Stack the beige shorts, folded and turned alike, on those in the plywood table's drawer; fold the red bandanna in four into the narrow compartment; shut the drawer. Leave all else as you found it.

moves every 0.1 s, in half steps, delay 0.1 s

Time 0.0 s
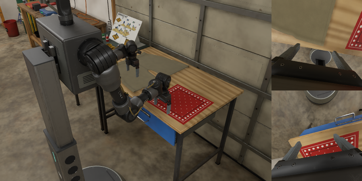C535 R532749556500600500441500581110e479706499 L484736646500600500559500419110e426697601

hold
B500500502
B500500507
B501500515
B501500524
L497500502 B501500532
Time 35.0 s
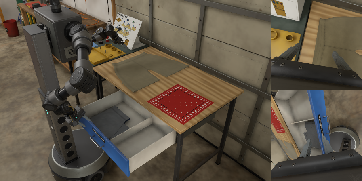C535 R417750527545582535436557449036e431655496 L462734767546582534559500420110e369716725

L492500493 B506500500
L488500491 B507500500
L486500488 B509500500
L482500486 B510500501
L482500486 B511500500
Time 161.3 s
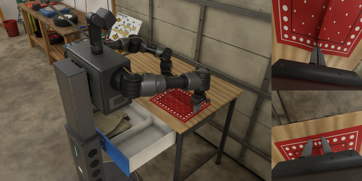C535 R593769572500600500426500433025e577674519 L544763628500600500425500434002e489671636

R500506500500500500506
hold
hold
R500506500500500500496
hold
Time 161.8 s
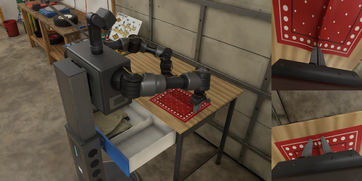C535 R593769572500600500425500433030e577674519 L544763628500600500425500434002e489671636

hold
hold
hold
hold
R500506500500500500497
hold
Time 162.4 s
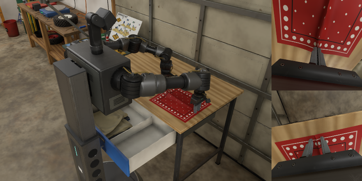C535 R593769572500600500425500434023e577674520 L544763628500600500425500434002e489671636

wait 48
R500506500500500500496
hold
hold
hold
hold
hold
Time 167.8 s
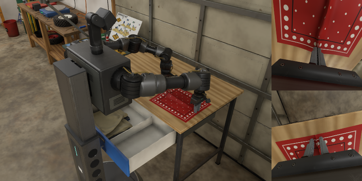C535 R593769572500600500425500434019e577674520 L544763628500600500425500434002e489671636

R499506498500498500496
hold
hold
hold
R500506500500500500497
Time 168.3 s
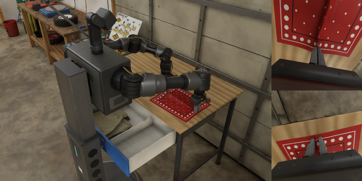C535 R593769572500600500426500433016e577674519 L544763628500600500425500434002e489671636

R500506500500500500497
R500506500500500500497
hold
R500506500500500500497
hold
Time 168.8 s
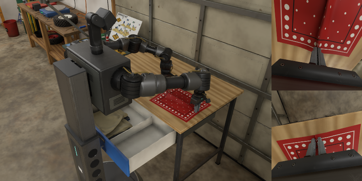C535 R593769572500600500426500433004e577674519 L544763628500600500425500434002e489671636

R500506500500500500505
hold
R500506500500500500495
hold
hold
hold
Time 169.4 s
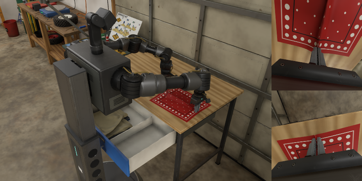C535 R593769572500600500426500433002e577674519 L544763628500600500425500434002e489671636

hold
hold
hold
hold
hold
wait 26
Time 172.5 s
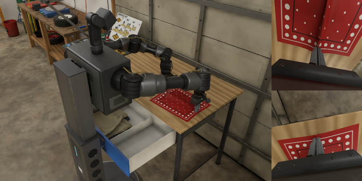C535 R593769572500600500425500433002e577674519 L544763628500600500425500434002e489671636

hold
hold
hold
hold
hold
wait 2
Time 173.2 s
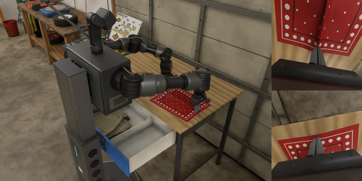C535 R593769572500600500425500433002e577674519 L544763628500600500425500434002e489671636

hold
hold
hold
hold
hold
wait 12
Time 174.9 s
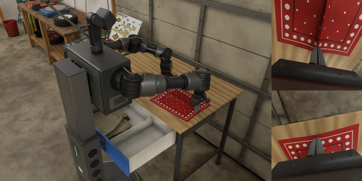C535 R593769572500600500425500433002e577674519 L544763628500600500425500434002e489671636

hold
hold
hold
hold
hold
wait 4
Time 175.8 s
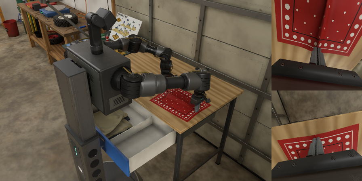C535 R593769572500600500425500433002e577674519 L544763628500600500425500434002e489671636

hold
hold
hold
hold
hold
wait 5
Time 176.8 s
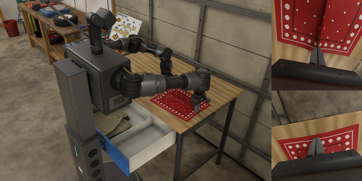C535 R593769572500600500425500433002e577674519 L544763628500600500425500434002e489671636

hold
hold
hold
hold
hold
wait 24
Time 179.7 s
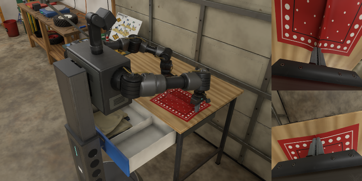C535 R593769572500600500425500433002e577674519 L544763628500600500425500434002e489671636

hold
hold
hold
hold
hold
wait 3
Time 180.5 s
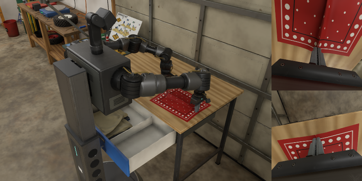C535 R593769572500600500425500433002e577674519 L544763628500600500425500434002e489671636

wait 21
R502496499 L500494500
R502484499502500499500 L501488502e498484504
R502468499 L501476502502500499500e497470510
R499454498503502498500 L498470501502500496500e495466517
R499448498503502498500 L497462500503502495500e492466519
R500446500505502496500 L498460501503502495500
